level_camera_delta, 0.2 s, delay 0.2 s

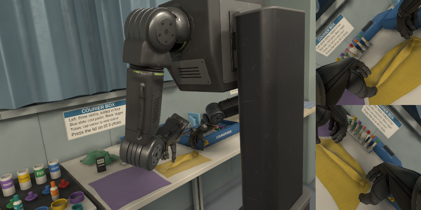R 146 420 1042, 0 100 0, -69 0 72, 41, tips 12 13 104, 18 66 105, 4 67 105, -11 67 102, -23 68 92. L 9 421 952, 0 100 1, 54 1 -84, 33, tips 13 -16 104, 18 -62 105, 3 -62 105, -10 -63 102, -23 -64 92. Base. Camera 473, -2 19 98, 99 10 0

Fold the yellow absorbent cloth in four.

R514512479501511500495t500502500i500498500m500498500r500498500l500498500 L504512479501512500485t501487498i500507499m500504499r500502500l500502500 B500500500
